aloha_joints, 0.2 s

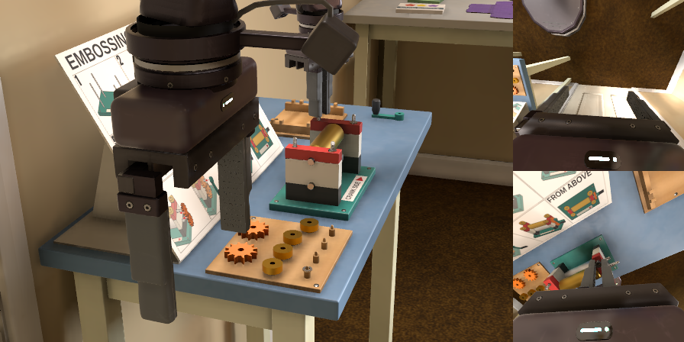R joints 109 38 -127 83 -67 18 -25, 554 -274 114, 0 0 -100, -38 -93 0, 10. L joints -19 125 12 105 -71 29 120, 433 420 242, 0 0 -100, 0 100 0, 110. Torso joints 727. Base. Camera 239 812 484, 34 -86 -39, -93 -35 -2
[-0.324, 2.185, 0.217, 1.834, -1.239, 0.512, 2.091, 1.00, 1.905, 0.667, -2.219, 1.443, -1.167, 0.309, -0.428, 0.09, 0.727, 0.000, 0.000, 0.000]

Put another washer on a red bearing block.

[-0.324, 2.185, 0.217, 1.834, -1.239, 0.512, 2.091, 1.00, 1.888, 0.665, -2.221, 1.437, -1.153, 0.300, -0.428, 0.07, 0.727, 0.000, 0.000, 0.000]
